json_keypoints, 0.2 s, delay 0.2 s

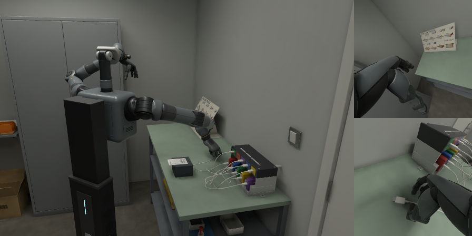R 617 -424 881, 34 1 -94, -41 -90 -16, 12, tips 17 26 108, 26 66 109, 6 44 75, -13 40 67. L 521 208 1385, 0 0 -100, -100 0 0, 96, tips 17 13 122, 29 -106 123, 6 -107 125, -18 -107 121. Base. Camera -961 -962 1668, 84 45 -30, 47 -88 1
{"right": {"points": [576.5, -425.5, 994.0, 624.1, -409.7, 883.8, 610.9, -438.4, 878.7], "thumb": [17.1, 26.5, 107.9], "index": [25.7, 65.9, 109.1], "middle": [5.6, 44.0, 74.8], "ring": [-13.1, 40.3, 66.8]}, "left": {"points": [521.5, 207.5, 1505.1, 463.4, 207.5, 1385.2, 579.4, 207.5, 1385.1], "thumb": [16.9, 12.7, 121.9], "index": [29.1, -106.0, 123.5], "middle": [5.6, -106.9, 124.6], "ring": [-18.0, -107.0, 121.0]}, "base": [0.0, 0.0, 0.000]}

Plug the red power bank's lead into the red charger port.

{"right": {"points": [580.3, -428.7, 987.1, 628.1, -412.9, 877.0, 615.0, -441.5, 871.8], "thumb": [17.0, 26.7, 107.9], "index": [25.3, 66.0, 109.1], "middle": [5.6, 44.1, 74.6], "ring": [-13.2, 40.4, 66.5]}, "base": [0.1, 0.0, 0.000]}
